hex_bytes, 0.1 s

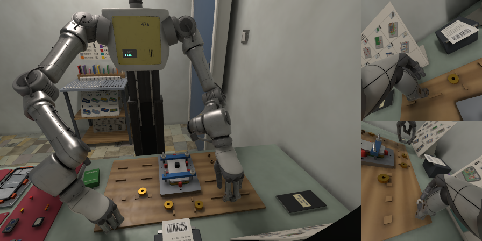R -208 527 354, 14 98 14, 89 -6 -45, 3, tips 17 37 122, 19 65 123, 7 47 79, -11 44 70. L 144 469 420, 0 100 0, -32 0 95, 35, tips 14 -25 134, 25 -75 136, 7 -76 135, -11 -44 71. Base. Camera 544, 0 45 89, 100 -1 0

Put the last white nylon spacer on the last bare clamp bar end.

8087FE7F5800800800FF68018177FA8037F08018008008008008017EC800800800800800800A8C800800800800800800800800800800800800800800800
